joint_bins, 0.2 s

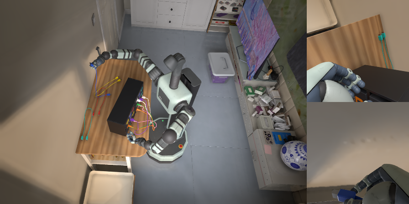R joints 145 98 54 96 7 -34 54, 507 -423 513, 34 71 62, 87 1 -49, 3, tips 12 27 105, 13 49 106, 6 37 55, -8 36 48. L joints 121 25 2 115 -49 -1 59, 467 61 187, 3 -100 8, -50 5 87, 24, tips 12 -21 104, 18 -58 106, 3 -57 105, -10 -58 102. Torso joints 713. Base. Camera 724 689 1658, -32 -45 -83, -85 52 5

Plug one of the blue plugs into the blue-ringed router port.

129 121 130 121 129 137 118 0 128 128 128 128 128 128 128 128 128 128 128 128 128 128 128 128 128 128 128 74 128 128 128 128 128 128 128 128 128 128 128 128 128 128 128 128
